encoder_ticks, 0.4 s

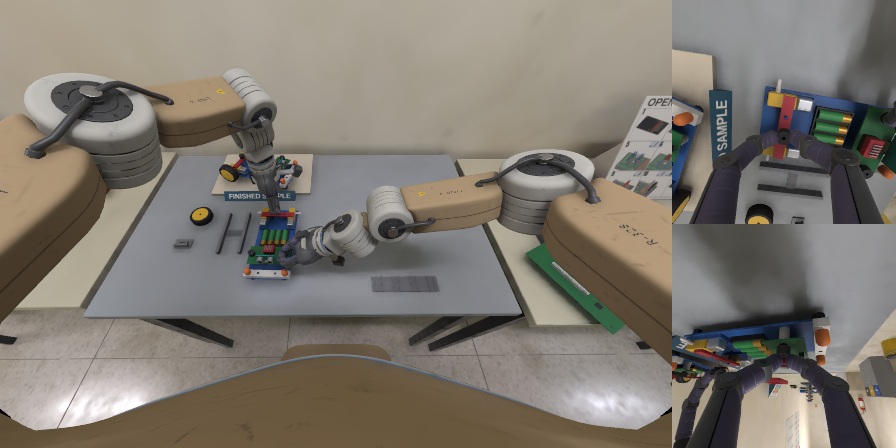R joints 77 4 -108 92 -23 -23 0, 369 128 868, 23 68 -69, -95 32 0, 2, tips 0 -10 146, 0 9 147. L joints 93 -1 -117 43 -72 21 147, 504 166 877, 0 0 -100, -98 -19 0, 10, tips 0 13 145, 0 -13 145. Torso joints 514. Base. Head 0 54. Camera 94 0 1373, 58 0 -81, 0 -100 0
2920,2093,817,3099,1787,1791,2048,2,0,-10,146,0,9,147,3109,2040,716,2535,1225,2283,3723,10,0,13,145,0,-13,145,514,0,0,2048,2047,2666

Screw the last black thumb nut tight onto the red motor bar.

2919,2092,815,3096,1786,1792,2047,3,0,-10,146,0,10,147,3110,2049,724,2551,1224,2274,3728,0,0,-6,135,0,14,130,514,0,0,2048,2048,2666
